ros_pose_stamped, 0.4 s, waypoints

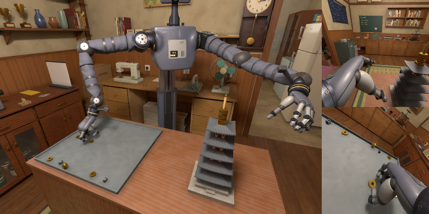R 311 -590 25, 5 4 -100, 66 -75 0, 23, tips 16 21 106, 17 73 108, 6 44 74, -10 40 66, -21 39 60. L 786 145 293, 3 -70 -71, -93 24 -28, 96, tips 15 12 123, 21 -106 124, 4 -106 125, -13 -107 122, -28 -104 102. Base. Camera 1151 -387 580, -88 23 -42, 26 97 -1
right_pose: {position: {x: 0.3107, y: -0.5900, z: 0.0252}, orientation: {x: -0.934, y: -0.355, z: -0.033, w: 0.011}}
right_gripper: {position: 0.0226}
right_thumb: {thumb_x: 0.0165, thumb_y: 0.0208, thumb_z: 0.1063}
right_index: {index_x: 0.0166, index_y: 0.0731, index_z: 0.1075}
right_middle: {middle_x: 0.0063, middle_y: 0.0436, middle_z: 0.0739}
right_ring: {ring_x: -0.0099, ring_y: 0.0398, ring_z: 0.0657}
right_little: {little_x: -0.0212, little_y: 0.0388, little_z: 0.0598}
left_pose: {position: {x: 0.7865, y: 0.1448, z: 0.2933}, orientation: {x: 0.527, y: -0.761, z: 0.321, w: 0.201}}
left_gripper: {position: 0.0960}
left_thumb: {thumb_x: 0.0151, thumb_y: 0.0120, thumb_z: 0.1231}
left_index: {index_x: 0.0211, index_y: -0.1057, index_z: 0.1242}
left_middle: {middle_x: 0.0040, middle_y: -0.1062, middle_z: 0.1253}
left_ring: {ring_x: -0.0125, ring_y: -0.1069, ring_z: 0.1215}
left_little: {little_x: -0.0281, little_y: -0.1044, little_z: 0.1022}
base: {forward: 0.0000, left: 0.0000, turn_left: 0.000}

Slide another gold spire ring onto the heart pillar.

right_pose: {position: {x: 0.3108, y: -0.5899, z: -0.0006}, orientation: {x: -0.934, y: -0.355, z: -0.033, w: 0.011}}
right_gripper: {position: 0.0223}
right_thumb: {thumb_x: 0.0164, thumb_y: 0.0209, thumb_z: 0.1062}
right_index: {index_x: 0.0166, index_y: 0.0739, index_z: 0.1071}
right_middle: {middle_x: 0.0064, middle_y: 0.0439, middle_z: 0.0733}
right_ring: {ring_x: -0.0099, ring_y: 0.0399, ring_z: 0.0659}
right_little: {little_x: -0.0206, little_y: 0.0388, little_z: 0.0593}
